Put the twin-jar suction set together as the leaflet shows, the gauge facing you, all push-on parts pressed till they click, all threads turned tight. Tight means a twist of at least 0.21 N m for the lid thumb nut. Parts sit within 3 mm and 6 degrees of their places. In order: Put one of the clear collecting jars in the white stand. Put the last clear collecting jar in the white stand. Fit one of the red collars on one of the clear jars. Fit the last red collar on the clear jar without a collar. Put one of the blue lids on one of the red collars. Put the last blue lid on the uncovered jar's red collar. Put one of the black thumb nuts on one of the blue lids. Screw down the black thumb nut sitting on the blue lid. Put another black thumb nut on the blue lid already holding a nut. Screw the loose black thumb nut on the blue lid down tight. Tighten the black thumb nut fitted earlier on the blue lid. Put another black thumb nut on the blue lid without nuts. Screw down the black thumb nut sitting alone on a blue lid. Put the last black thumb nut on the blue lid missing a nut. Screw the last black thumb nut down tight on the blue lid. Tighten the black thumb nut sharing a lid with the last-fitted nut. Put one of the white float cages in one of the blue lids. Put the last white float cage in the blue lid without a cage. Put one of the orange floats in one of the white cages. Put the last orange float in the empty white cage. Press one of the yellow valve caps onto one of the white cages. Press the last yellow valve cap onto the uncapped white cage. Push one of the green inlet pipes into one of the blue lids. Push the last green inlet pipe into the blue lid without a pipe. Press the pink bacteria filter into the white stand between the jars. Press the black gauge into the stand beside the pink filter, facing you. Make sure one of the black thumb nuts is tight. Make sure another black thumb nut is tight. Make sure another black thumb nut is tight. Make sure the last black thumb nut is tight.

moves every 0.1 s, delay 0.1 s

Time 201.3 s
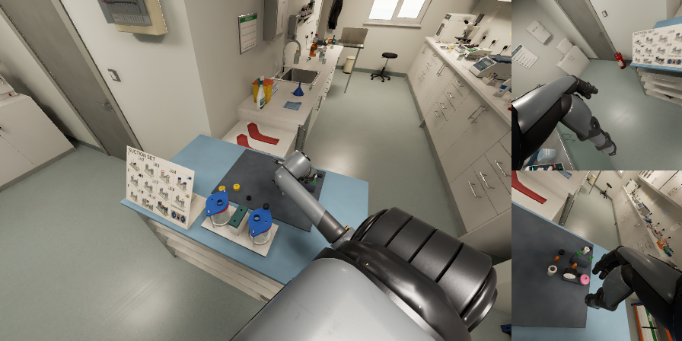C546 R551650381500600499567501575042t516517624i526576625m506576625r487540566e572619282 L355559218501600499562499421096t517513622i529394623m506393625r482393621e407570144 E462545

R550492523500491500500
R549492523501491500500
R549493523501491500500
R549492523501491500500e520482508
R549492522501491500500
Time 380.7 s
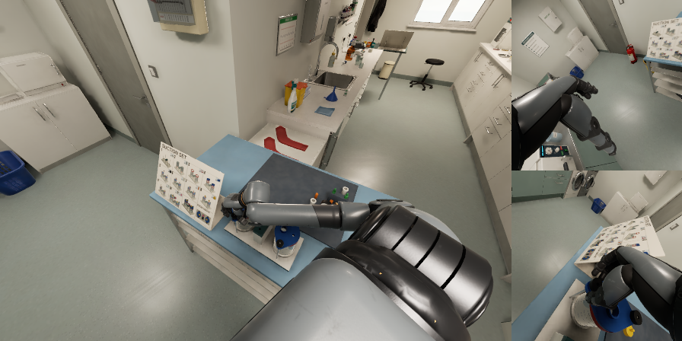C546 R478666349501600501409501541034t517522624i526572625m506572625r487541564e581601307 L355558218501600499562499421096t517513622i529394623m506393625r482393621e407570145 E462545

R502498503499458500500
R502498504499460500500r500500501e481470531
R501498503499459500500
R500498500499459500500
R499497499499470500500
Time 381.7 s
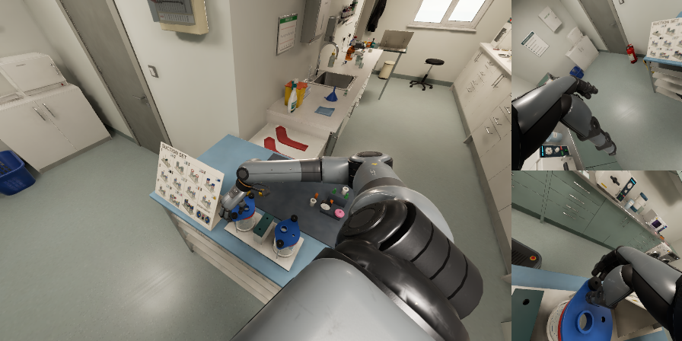C546 R478666350500600500416501446034t517522624i526572625m506572625r487540567e570582329 L355558218501600499562499421096t517513622i529394623m506393625r482393621e407570144 E462545

R500500500500501501500t500505500i500495500m500496500
R500500500500502501500t500506500i499494500m500494500
R500500500499503500500t500506500i499494500
R500500500500507500500t500505500i499493500m500494500
R500500500500520500500t500504500i500498500m500494500
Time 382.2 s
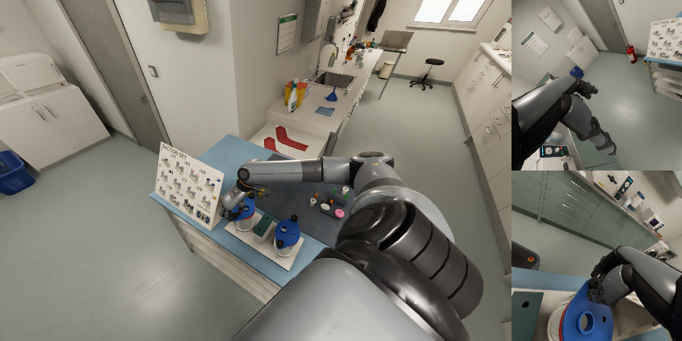C546 R478666350500600500414500449023t517527624i525567625m506566625r487540567e570582329 L355558218501600499562499421096t517513622i529394623m506393625r482393621e407570144 E462545

R501501500500534500500t500500499m500494500
R500501499500540500500t501504499i500495499m500498499e524506482
R500501499500540501500t501510498i499491498m500497498r500500498e522522473
R499500498500539501500t502517496i499489497m500494497r500500497
R499501498500543500500t503519495m500493497
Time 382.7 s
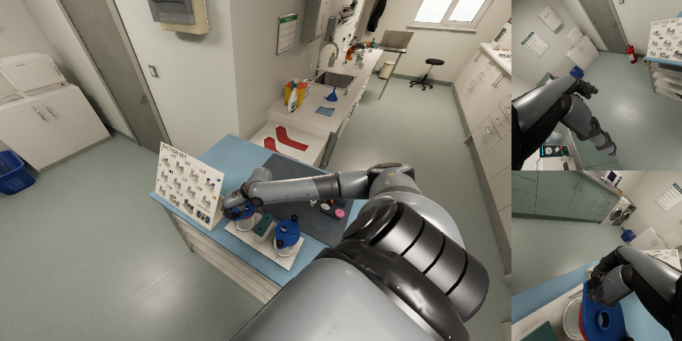C546 R478666350500600499401500511020t516528624i525564625m506563625r487540566e580585322 L355558218501600499562499421096t517513622i529394623m506393625r482393621e407570145 E462545

R498501499501548500500i499490497r500500497
R498500499501551500500t504517495r500500497
R498500499501553500500
R498500500501553500500r500500497
R498500500501553500500
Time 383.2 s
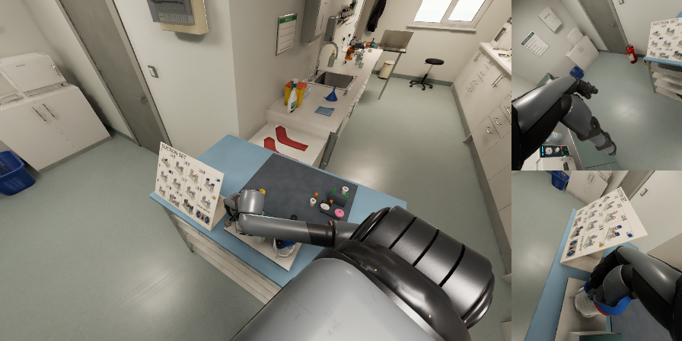C546 R478666350500600499449500586019t515528624i525564625m506563624r487540561e576611298 L355558218500600499562499421096t517513622i529394623m506393625r482393621e406570145 E462545

R498500501500553500500
R498500501500553499500r500501498e442522483
R498500501500553499500
R498500501500553499500e442507498
R498499501500537499500t505518495r500501498
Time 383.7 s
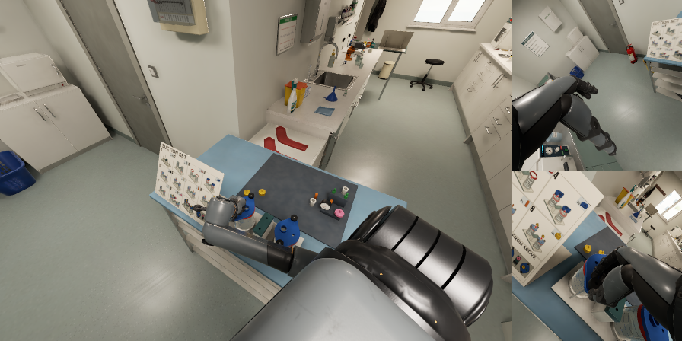C546 R478666350498600500544501590019t515528624i525564625m506562624r487541558e549626284 L355558218500600499562499422096t517513622i529394623m506393625r482393621e407570145 E462545

R498499501500516499500
hold
hold
R498500501500498500500t504516496i499492498m500495498r500501500
R499500501500493499500t502507498i500496499m500498499
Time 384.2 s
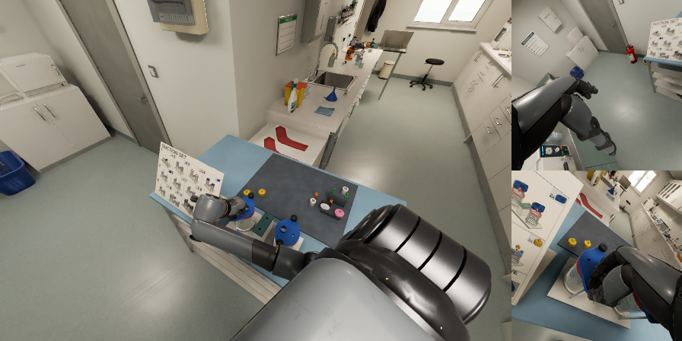C546 R478666350499600500564500577019t516528624i525564625m506562624r486542556e538626284 L355558218500600499562499421096t517513622i529394623m506393625r482393621e406570145 E462545

R499500501500475499500t499500500i500500499m500501500r500499500
R498500501499457500500t499499500i500501500r500499500e548494508
R499500500499448500500t500498500i500502500m500502500
R501501499500446500500t500498500i500502500m500502500e558481516
R501501499500447500500t500497500i500504500m500504500
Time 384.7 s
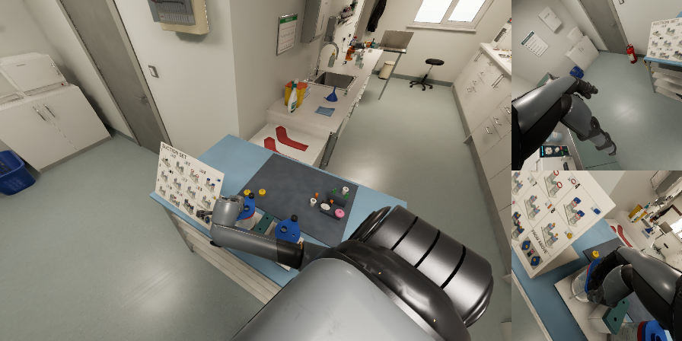C546 R478666350500600500505500600024t515525624i525566625m506565625r487542556e556623287 L355558218501600499562499421096t517513622i529394623m506393625r482393621e407570145 E462545

R500500498499447500500t501495500i501507500m500507500r500499505
R500500499499447500500i500505500r500498506e543460534
R501500500500447501500t501499500m500503500r500498506
R501500501499448501500r500500506
R501499501499450501500r500500504
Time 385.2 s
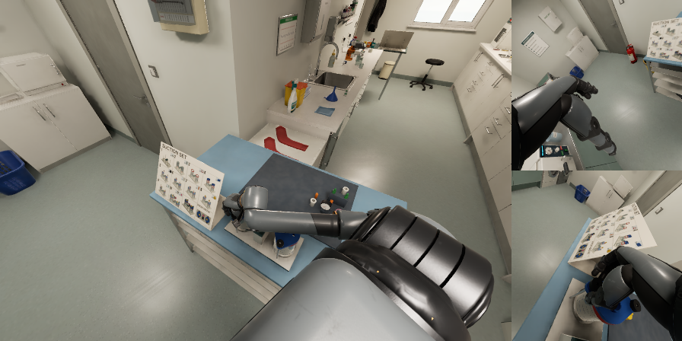C546 R478666349500600500419500558034t516521624i526572625m506572625r487540563e580605303 L355558218501600499562499421096t517513622i529394623m506393625r482393621e407570145 E462545

R502499502500455500500r500500503
R502499503500460500500
R502499503499463500500r500500501
R501498502499462500500
R500499500499459500500
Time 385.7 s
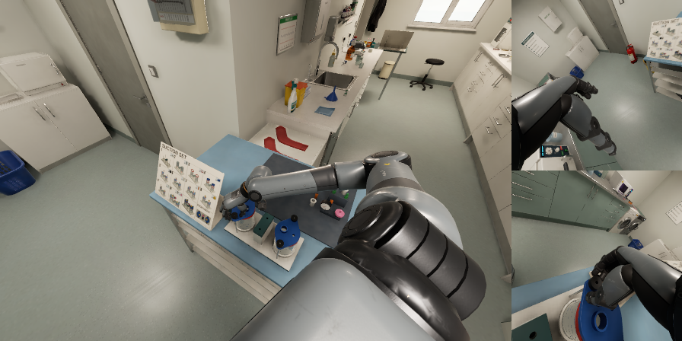C546 R479666350500600501401500483033t517522624i526572625m506571625r487540566e578579326 L355558218501600499562499421096t517513622i529394623m506393625r482393621e407570144 E462545

R499499499499466500500
R499498499499482500500
hold
hold
hold
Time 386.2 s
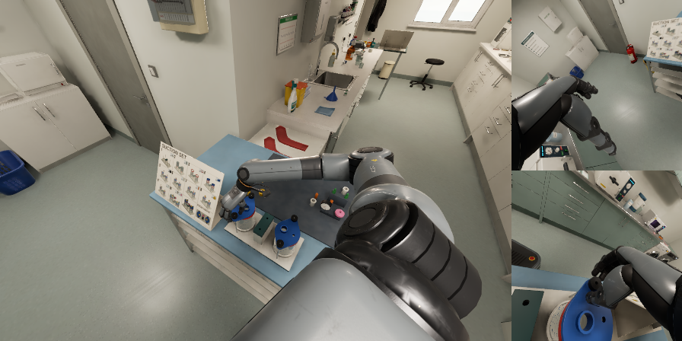C546 R479666349500600500415500447033t517522624i526572625m506571625r487540567e570580330 L355558218501600499562499421096t517513622i529394623m506393625r482393621e407570144 E462545

hold
Rt500503500i500496500m500498500
R499500500500501500500t500506500i499494500m500495500
R500500500500503500500i499494500m500495500
R500500500500506500500t500505500i499493500m500495500
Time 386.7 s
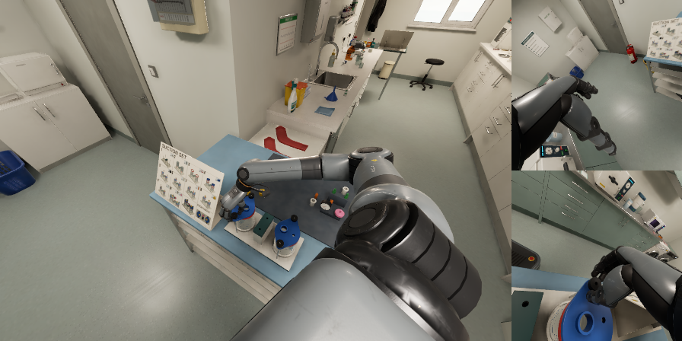C546 R478666349500600500415500448026t517525624i525568625m506568625r487540567e570580330 L355558218501600499562499421096t517513622i529394623m506393625r482393621e407570144 E462545

R501501500500519499500t500505500i500496500m500495500
R501501500500533499500t500500499i500499499m500495500
R501500500500539500500t501499500m500497500e523502485
R500500499500538501500t501507498i499493498m500498498r500500499
R500500498500536501500t502514497i499490498m500495497r500500497
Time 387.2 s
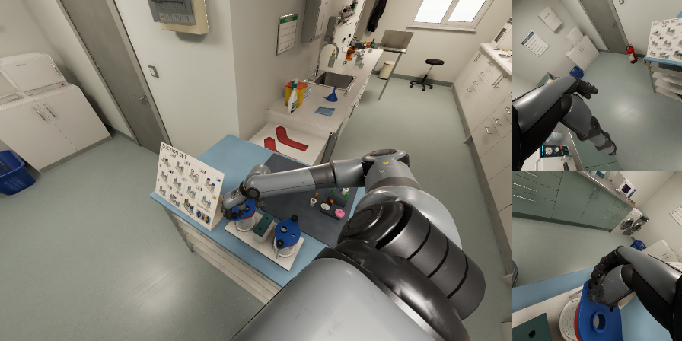C546 R478666350501600499400501494022t516526624i525566625m506564625r487540567e577579327 L355558218501600499562499421096t517513622i529394623m506393625r482393621e407570145 E462545

R499501498500539501500t502519495i499488498m500493497e514541464
R499501499501545501500r500500497
R499500499501550500500i499491497r500500497
R499501500501552500500t504517495r500500497
R499501500501553500500i499490497m500493497r500500497
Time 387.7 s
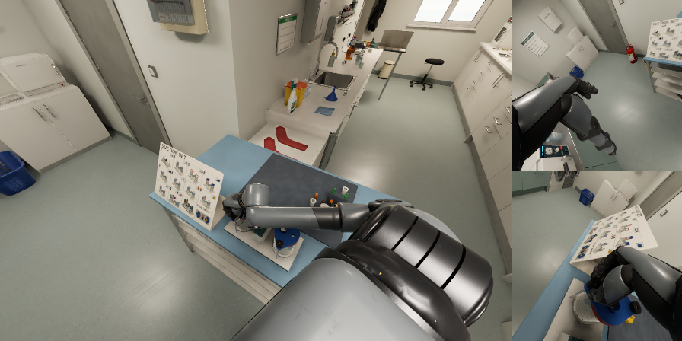C546 R478666350500600499428501569019t515528623i525564625m506564625r487540562e581601307 L355558218501600499562499421096t517513622i529394623m506393625r482393621e406570145 E462545

R499500500501554499500e460542466
R499500501501554499500r500501497
R499500501501554499500
R499500501500554499500e442520485
R499500501500553499500t504517495r500501498
